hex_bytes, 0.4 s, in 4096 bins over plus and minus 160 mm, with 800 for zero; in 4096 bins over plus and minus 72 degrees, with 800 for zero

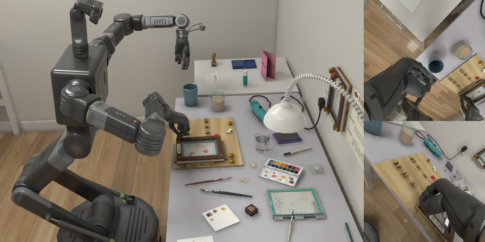R -70 1062 1604, 0 100 1, 93 0 36, 0, tips 18 44 121, 21 53 124, 2 53 122, -10 43 56, -22 42 51. L -39 916 2010, -12 47 -88, -6 -88 -46, 23, tips 15 -27 124, 24 -66 125, 6 -66 125, -10 -40 66, -21 -39 59. Base. Camera 1117, -3 53 85, 100 5 0

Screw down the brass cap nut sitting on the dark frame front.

800800800800800800FFF7EA77A8528148438208078588318017F280E7FD804812800800800800800800C14800800800800800800800800800800800800800800800800800800
